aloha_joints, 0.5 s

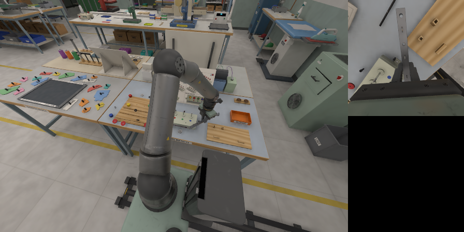R joints 81 41 -36 107 34 43 -2, -124 -474 82, -1 -1 -100, -71 71 0, 17. Torso joints 510. Base. Camera -48 75 737, 16 -62 -77, -97 -25 0
[1.422, 0.714, -0.627, 1.871, 0.600, 0.743, -0.031, 0.16, 0.510, 0.000, 0.000, 0.000]

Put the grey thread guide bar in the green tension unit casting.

[1.149, 0.683, -0.715, 1.988, 0.677, 0.722, 0.426, 0.10, 0.510, 0.000, 0.000, 0.000]
